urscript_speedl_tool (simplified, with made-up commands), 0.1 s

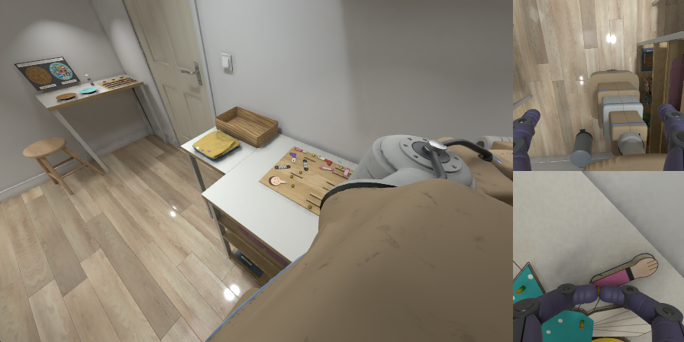R 599 561 317, 0 100 0, -7 0 100, 0, tips 0 -9 129, 0 8 130. L -375 175 43, 0 100 0, 64 0 77, 126, tips 0 75 146, 0 -74 147. Base. Head -50 45. Camera 585, 0 71 71, 100 0 0

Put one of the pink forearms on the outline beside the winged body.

right: speedl(in_tool([0.006, -0.003, 0.015, 0.00, 0.00, 0.00]), a=5)
right: rq_move(254)
right: set_thumb([0.000, 0.000, 0.000])
right: set_index([0.000, 0.000, 0.000])
left: speedl(in_tool([0.000, 0.003, 0.000, 0.00, 0.00, 0.00]), a=5)
left: rq_move(0)
left: set_thumb([0.000, 0.000, 0.000])
left: set_index([0.000, 0.000, 0.000])
set_base([0.000, 0.000, 0.00])
set_head([0.00, 0.00])
